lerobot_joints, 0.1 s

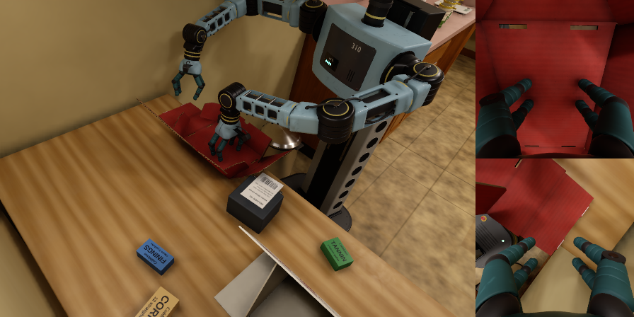R joints 77 73 -91 95 -87 61 -123, 504 -354 836, 22 22 -95, 79 -61 4, 55, tips 19 -36 131, 19 36 131, -19 36 131, -19 -36 131. L joints 76 2 -94 65 -101 80 80, 489 -43 797, 0 0 -100, 96 27 0, 67, tips 19 42 131, 19 -41 131, -19 -42 131, -19 42 131. Torso joints 651. Base. Camera 912 633 1541, -41 -58 -70, -87 48 11
{"right_j1.pos": 77.2, "right_j2.pos": 73.2, "right_j3.pos": -91.0, "right_j4.pos": 95.5, "right_j5.pos": -87.3, "right_j6.pos": 60.8, "right_j7.pos": -122.6, "right_grip.pos": 50, "right_thumb_x.pos": 18.8, "right_thumb_y.pos": -36.0, "right_thumb_z.pos": 131.3, "right_index_x.pos": 18.6, "right_index_y.pos": 35.6, "right_index_z.pos": 131.3, "right_middle_x.pos": -18.6, "right_middle_y.pos": 36.2, "right_middle_z.pos": 131.3, "right_ring_x.pos": -18.6, "right_ring_y.pos": -36.0, "right_ring_z.pos": 131.1, "left_j1.pos": 76.2, "left_j2.pos": 1.8, "left_j3.pos": -93.8, "left_j4.pos": 65.0, "left_j5.pos": -100.8, "left_j6.pos": 80.5, "left_j7.pos": 80.0, "left_grip.pos": 60, "left_thumb_x.pos": 18.6, "left_thumb_y.pos": 42.3, "left_thumb_z.pos": 130.8, "left_index_x.pos": 18.6, "left_index_y.pos": -41.3, "left_index_z.pos": 130.8, "left_middle_x.pos": -18.6, "left_middle_y.pos": -42.1, "left_middle_z.pos": 130.8, "left_ring_x.pos": -18.6, "left_ring_y.pos": 41.7, "left_ring_z.pos": 130.8, "t1.pos": 651.2, "forward.pos": 0.0, "left.pos": 0.0, "turn_left.pos": 0.0}

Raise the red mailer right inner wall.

{"right_j1.pos": 75.5, "right_j2.pos": 77.6, "right_j3.pos": -91.9, "right_j4.pos": 100.9, "right_j5.pos": -95.0, "right_j6.pos": 53.5, "right_j7.pos": -127.0, "right_grip.pos": 50, "right_thumb_x.pos": 18.8, "right_thumb_y.pos": -36.2, "right_thumb_z.pos": 131.4, "right_index_x.pos": 18.6, "right_index_y.pos": 35.9, "right_index_z.pos": 131.3, "right_middle_x.pos": -18.6, "right_middle_y.pos": 36.4, "right_middle_z.pos": 131.5, "right_ring_x.pos": -18.6, "right_ring_y.pos": -36.4, "right_ring_z.pos": 131.1, "left_j1.pos": 75.4, "left_j2.pos": 1.4, "left_j3.pos": -94.4, "left_j4.pos": 64.0, "left_j5.pos": -101.2, "left_j6.pos": 79.5, "left_j7.pos": 79.3, "left_grip.pos": 58, "left_thumb_x.pos": 17.9, "left_thumb_y.pos": 40.1, "left_thumb_z.pos": 131.5, "left_index_x.pos": 18.6, "left_index_y.pos": -41.3, "left_index_z.pos": 131.8, "left_middle_x.pos": -18.6, "left_middle_y.pos": -40.6, "left_middle_z.pos": 131.9, "left_ring_x.pos": -18.6, "left_ring_y.pos": 42.3, "left_ring_z.pos": 131.1, "t1.pos": 650.3, "forward.pos": 0.0, "left.pos": -0.1, "turn_left.pos": 0.0}
